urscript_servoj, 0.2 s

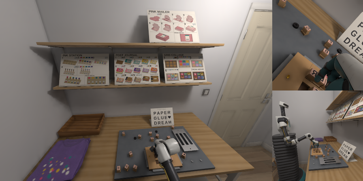R joints 6 13 106 9 -76 10, 476 -298 87, 0 3 -100, 99 -11 0, 15, tips 15 26 124, 16 68 125, 7 44 67, -10 41 59, -22 40 54. Torso joints 456. Base. Camera 80 -29 757, 90 -24 -37, -26 -96 0
servoj([0.1128, 0.2266, 1.8523, 0.1570, -1.3180, 0.1821])
rq_move(215)
set_thumb([0.015, 0.026, 0.124])
set_index([0.016, 0.068, 0.125])
set_middle([0.007, 0.044, 0.067])
set_ring([-0.010, 0.041, 0.059])
set_little([-0.022, 0.040, 0.054])
set_torso([0.456])
set_base([0.000, 0.000, 0.0000])

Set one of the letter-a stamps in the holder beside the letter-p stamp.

servoj([0.1280, 0.1944, 1.8812, 0.3322, -1.3629, 0.0211])
rq_move(212)
set_thumb([0.015, 0.025, 0.124])
set_index([0.015, 0.069, 0.125])
set_middle([0.007, 0.044, 0.073])
set_ring([-0.010, 0.040, 0.064])
set_little([-0.021, 0.040, 0.057])
set_base([0.000, 0.000, -0.0001])
